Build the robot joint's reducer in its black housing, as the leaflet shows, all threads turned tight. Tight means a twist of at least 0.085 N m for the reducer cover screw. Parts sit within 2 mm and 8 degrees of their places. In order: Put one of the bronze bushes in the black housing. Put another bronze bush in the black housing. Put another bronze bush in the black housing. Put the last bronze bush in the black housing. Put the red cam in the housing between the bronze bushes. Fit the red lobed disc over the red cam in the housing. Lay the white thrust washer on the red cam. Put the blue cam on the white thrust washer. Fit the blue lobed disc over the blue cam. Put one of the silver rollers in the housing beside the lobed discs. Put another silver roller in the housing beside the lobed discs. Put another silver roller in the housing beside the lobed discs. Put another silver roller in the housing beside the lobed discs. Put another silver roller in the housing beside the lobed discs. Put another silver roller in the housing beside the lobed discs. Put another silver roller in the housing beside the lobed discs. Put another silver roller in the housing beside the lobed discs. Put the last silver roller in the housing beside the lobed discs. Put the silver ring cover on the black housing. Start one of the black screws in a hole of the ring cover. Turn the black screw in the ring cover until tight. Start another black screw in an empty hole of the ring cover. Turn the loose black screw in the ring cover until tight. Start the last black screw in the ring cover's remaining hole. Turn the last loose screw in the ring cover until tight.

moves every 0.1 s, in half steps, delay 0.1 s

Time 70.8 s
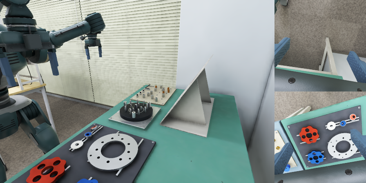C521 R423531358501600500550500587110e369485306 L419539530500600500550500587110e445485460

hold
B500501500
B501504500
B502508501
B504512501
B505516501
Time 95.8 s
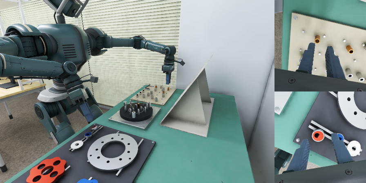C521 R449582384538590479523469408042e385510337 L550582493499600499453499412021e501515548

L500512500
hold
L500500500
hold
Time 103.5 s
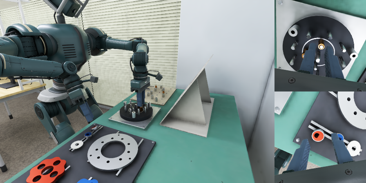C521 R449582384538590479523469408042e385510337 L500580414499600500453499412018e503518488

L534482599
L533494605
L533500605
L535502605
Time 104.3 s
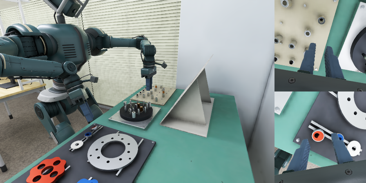C521 R449581384538590479523469408042e385510337 L514576456500600499453499412018e507515529

L534500607e469490594
L534500607e467488586
L534502607e461488583
L534502607
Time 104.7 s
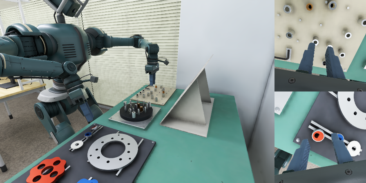C521 R449582384538590479523469408042e385510337 L521577479500600500453500412021e501513548

L534498607
L533506605
L528520584
L520536562
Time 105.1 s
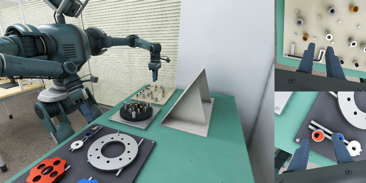C521 R449581384538590479523469408042e385510337 L528577498500600500453500412021e492512563

L510538534
L506530513
L502516502
L500506500
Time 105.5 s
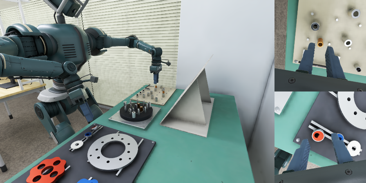C521 R449581384538590479523469408042e385510337 L531584507499600500453500412021e488513567

hold
hold
L500512500
L500524500
L500530502
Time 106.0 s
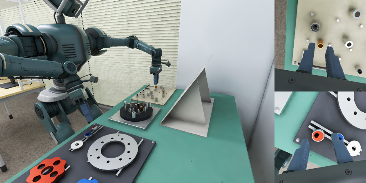C521 R449581384538590479523469408042e385510337 L530586507500600500453500412021e489514567

L500528502
L500520500
hold
L500502498
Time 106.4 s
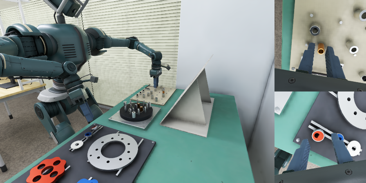C521 R449581384538590479523469408042e385510337 L530591507499600500453500412021e489515566

hold
L500500500500500500478
hold
hold
hold
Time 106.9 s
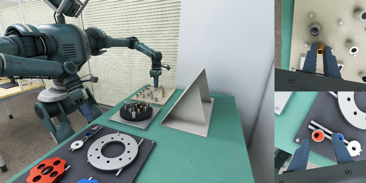C521 R449581384538590479523469408042e385510337 L530591507500600500453500412012e489515566

hold
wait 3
L500478500
L499454496
L495430485
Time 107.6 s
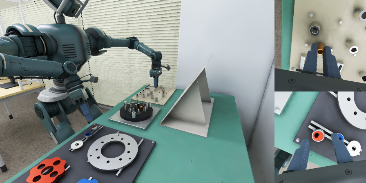C521 R449582384538590479523469408042e385510337 L530590507500600500453500412011e489515566

L487422467
L474442439
L464474413e536494456
L461494400e542498442
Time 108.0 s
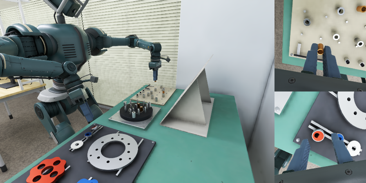C521 R449581384538590479523469408042e385510337 L528576500500600500453500412011e490512565

L459500396e544500435
L457500395e543502426
L457500395498500500500e540500420
L457500397e535504417
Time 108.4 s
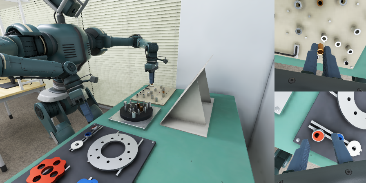C521 R449582384538590479523469408042e385511337 L519575479500600500453500412011e500512551

L457500397
L459500399
L459500397
L457500397
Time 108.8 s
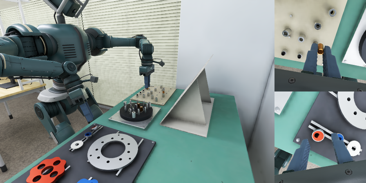C521 R449581384538590479523469408042e385510337 L511575460500600500453500412011e506513532

L457500397
L459500397
L459500397
L459500397e485500398
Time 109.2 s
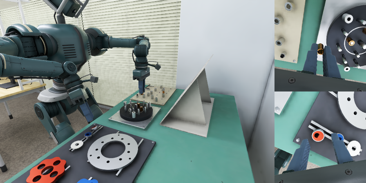C521 R449582384538590479523469408042e385510337 L501575436499600500453500412011e508515511

L459500399e479494401
L463502410e475496410
L470506426e474504427
L482514454
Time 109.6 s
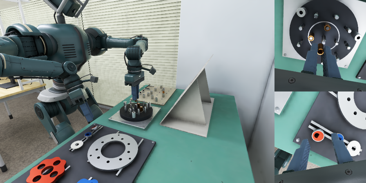C521 R449581384538590479523469408042e385510337 L494575418499600500453500412011e504514490

L492520478
L497516495
hold
hold
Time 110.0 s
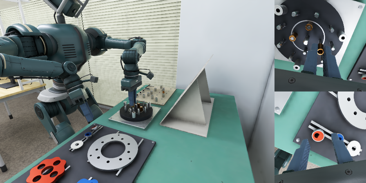C521 R449581384538590479523469408042e385510337 L490578409499600500453499412011e501516483

L502500500
hold
L500504500
L500508500
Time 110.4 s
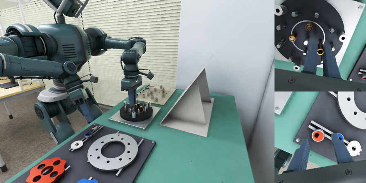C521 R449582384538590479523469408042e385510337 L490578409499600500453499412011e501516484

L500510500
L502510500
L500512500
L500512500
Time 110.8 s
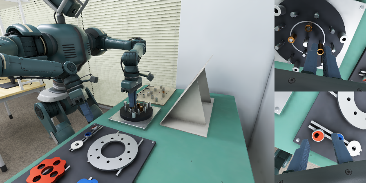C521 R449582384538590479523469408042e385510337 L490580409499600500453499412011e501517484

L500512500
L500512500
L500512500
L500512500
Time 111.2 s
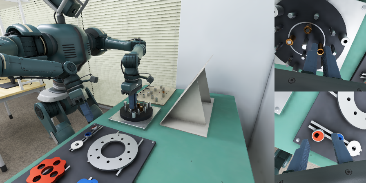C521 R449581384538590479523469408042e385510337 L490583409499600500453499412011e501519483

L500512500
L500512500
L500508500
hold
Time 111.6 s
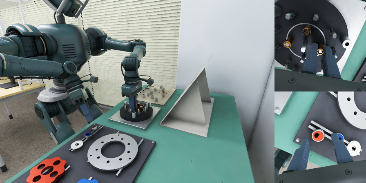C521 R449581384538590479523469408042e385510337 L490585409499600500453499412011e500520483

hold
L500502500500500500510
L500502500500500500507
hold
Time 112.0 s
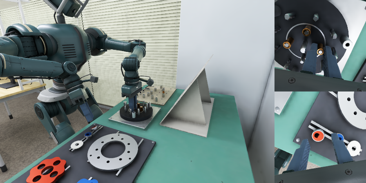C521 R449581384538590479523469408042e385510337 L490586409499600500453499412017e500520483

hold
L500494500
L500474500
L507454507
L525454533
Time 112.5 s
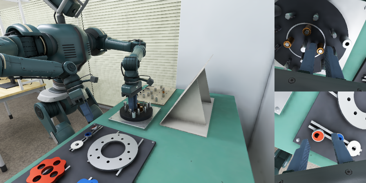C521 R449582384538590479523469408042e385510337 L490584409499600500453499412018e501519483

L544466560
L557484581
L562494588
L562500588
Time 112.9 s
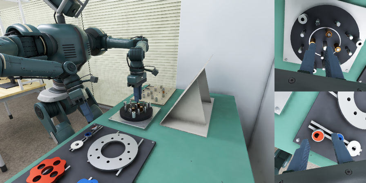C521 R449582384538590479523469408042e385510337 L496577418500600499453499412018e505515495

L564500588500500500503
L564500590
L564500590502500500500
L564500590
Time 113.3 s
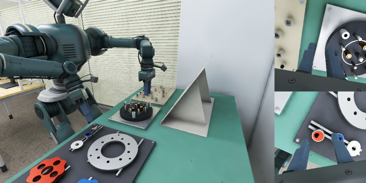C521 R449582384538590479523469408042e385510337 L511576438500600499453499412021e508515514

L564500588
L564500588
L562500588
L562502588
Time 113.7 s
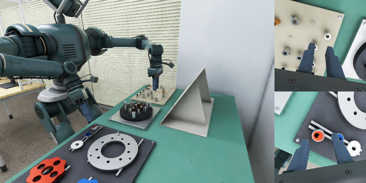C521 R449581384538590479523469408042e385510337 L525576457499600500453499412021e507514530

L561508584
L547524567
L534540549
L516540523
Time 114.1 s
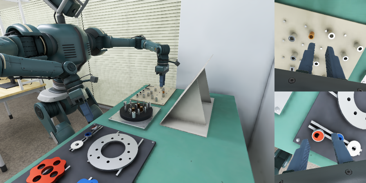C521 R449581384538590479523469408042e385510337 L536577472499600500453499412021e504515541

L507530509
hold
L500504500
hold
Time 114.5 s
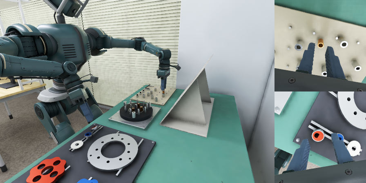C521 R449582384538590479523469408042e385510337 L539585477499600500453500412021e503517542

hold
L500510500e503496494
L500522500
L500528500
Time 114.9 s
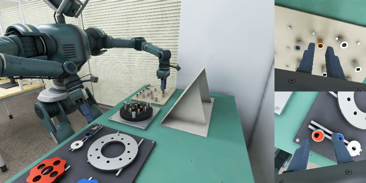C521 R449581384538590479523469408042e385510337 L539586477500600500453500412021e503517542

L500528500
L500520498
hold
L500502500
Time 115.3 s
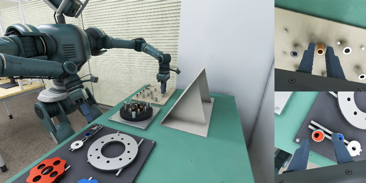C521 R449581384538590479523469408042e385510337 L539591477500600500453500412021e503518541

L500500502500500500478
hold
hold
hold
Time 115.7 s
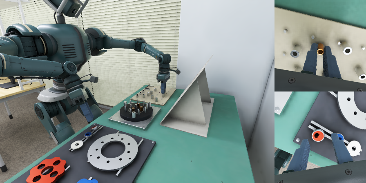C521 R449581384538590479523469408042e385510337 L539591477500600500453500412012e503519541

hold
hold
L500476498
L497450495
L487426483
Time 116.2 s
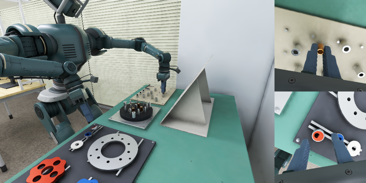C521 R449582384538590479523469408042e385510337 L539588477500600500453500412011e503518541

L469422466
L449444442
L430478423
L422496411
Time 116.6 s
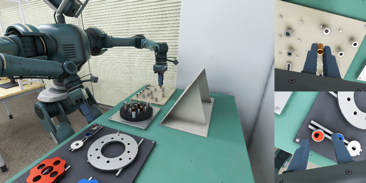C521 R449581384538590479523469408042e385510337 L531575468500600500453500412011e504513539

L422500411
L422500411e513500427
L422500411e510498420
L422500411e506500418
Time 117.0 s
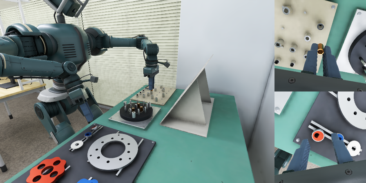C521 R449581384538590479523469408042e385510337 L515575450500600500453500412011e507514526

L420502411e501506413
L422500411e495506410
L422500411e490502407
L430502421
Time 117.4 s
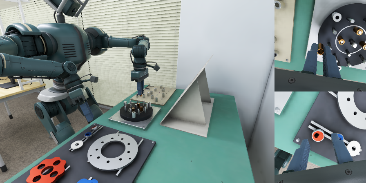C521 R449581384538590479523469408042e385510337 L500575434499600500453500412011e508514508

L442504435
L463514457
L481522479
L495518493
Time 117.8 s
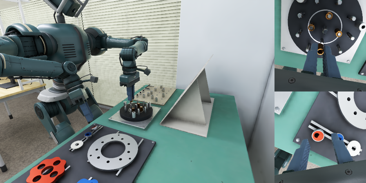C521 R449581384538590479523469408042e385510337 L488577419499600500453500412011e505515493

hold
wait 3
L500504502
L500508502
L500512500
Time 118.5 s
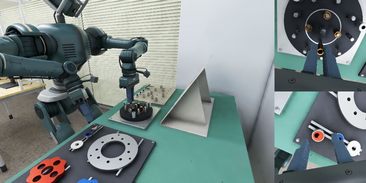C521 R449581384538590479523469408042e385510337 L487579419499600500453500412011e504517492

L502512500
L500512500
L500510500
L500512500
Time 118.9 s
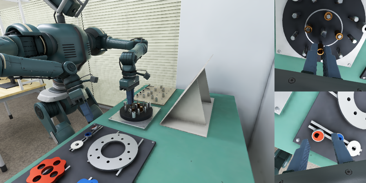C521 R449582384538590479523469408042e385510337 L487581419499600500453500412011e504518492

L500512500
L500512500
L500512500
L500512500
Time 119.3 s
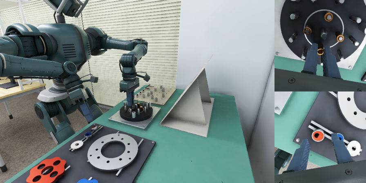C521 R449581384538590479523469408042e385510337 L487584419499600500453500412011e504519492

L500510500
L500506500
hold
hold
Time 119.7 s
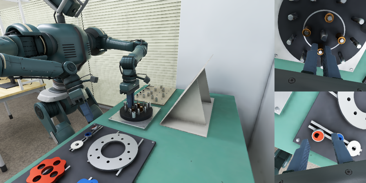C521 R449581384538590479523469408042e385510337 L487586419499600500453500412011e504520492

R504514499500500498497 L500502500500500500510
R507528497 L500498500500500500507
R507536495500500500494 L500478500
R507532495 L503456505
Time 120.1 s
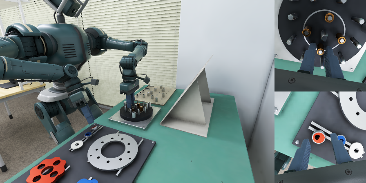C521 R450585384539590479523469408035e386512337 L487585419499600500453500412018e504520492

R507526497 L517454531
R507520497 L532466560
R504512499 L545480583
R502506498 L547492589500500500503
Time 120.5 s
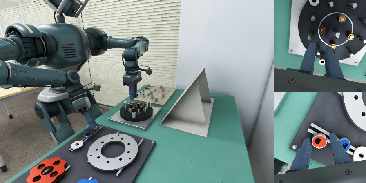C521 R451590383539590479523469408035e388515338 L490577425500600500453500412018e506516499

R502502500500500498497 L549500594
R500500502500500498484 L549502592
L551502594
L549500594
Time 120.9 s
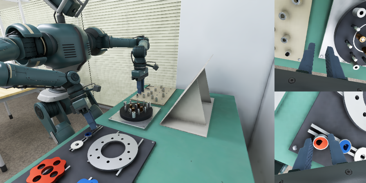C521 R451591383540589479523469408029e388515338 L502577447500600499453499412021e508515519

L549500592
L549500592502500500503
L549502592e476488579
L546506587
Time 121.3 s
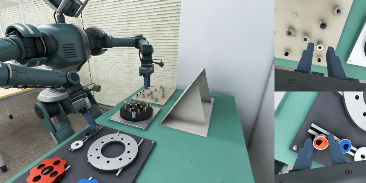C521 R451591383540589479523469408028e387515338 L512577466500600500453500412024e505514538

R500500500 L537522569
L526538549500500500500
L514540527
L507528509
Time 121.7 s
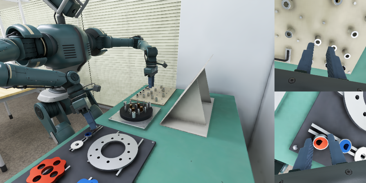C521 R451591383540589479523469408028e387516338 L519582479499600500453499412024e500514550

L502516502
hold
hold
hold
R500480500
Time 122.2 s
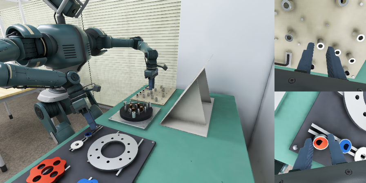C521 R451591383540589479523469408028e387516338 L520585479500600500453500412024e500515550

R502458502
R511434508502500502500e506462499
R526424517501500504500e528454503 Le500498500
R549442533505500509500e570462516
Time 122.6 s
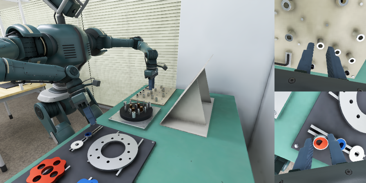C521 R452583384539590480523469408028e387512337 L519585479500600500453500412024e500515550

R569474548507500516500
R581492559510498522500
R583500561512496524500
R582500563514498525500
